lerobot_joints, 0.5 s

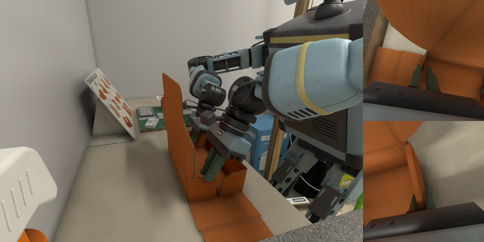R joints 101 33 -98 114 50 -80 91, 490 -115 22, 41 -2 -91, -6 -100 0, 9. L joints 127 32 -118 112 65 -62 87, 533 138 84, 44 -1 -90, -3 -100 0, 14. Torso joints 440. Base. Camera 704 480 377, -27 -89 -38, -95 30 -1
{"right_j1.pos": 100.6, "right_j2.pos": 32.8, "right_j3.pos": -98.4, "right_j4.pos": 114.2, "right_j5.pos": 49.6, "right_j6.pos": -80.1, "right_j7.pos": 91.3, "right_grip.pos": 8, "left_j1.pos": 126.7, "left_j2.pos": 32.1, "left_j3.pos": -118.4, "left_j4.pos": 111.7, "left_j5.pos": 65.4, "left_j6.pos": -62.1, "left_j7.pos": 86.8, "left_grip.pos": 13, "t1.pos": 440.1, "forward.pos": 0.0, "left.pos": 0.0, "turn_left.pos": 0.0}

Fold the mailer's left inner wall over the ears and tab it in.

{"right_j1.pos": 102.2, "right_j2.pos": 40.9, "right_j3.pos": -99.3, "right_j4.pos": 110.7, "right_j5.pos": 51.3, "right_j6.pos": -72.7, "right_j7.pos": 82.2, "right_grip.pos": 0, "left_j1.pos": 128.3, "left_j2.pos": 31.3, "left_j3.pos": -114.4, "left_j4.pos": 93.3, "left_j5.pos": 96.2, "left_j6.pos": -69.9, "left_j7.pos": 57.1, "left_grip.pos": 13, "t1.pos": 439.6, "forward.pos": -0.1, "left.pos": -0.1, "turn_left.pos": 0.0}
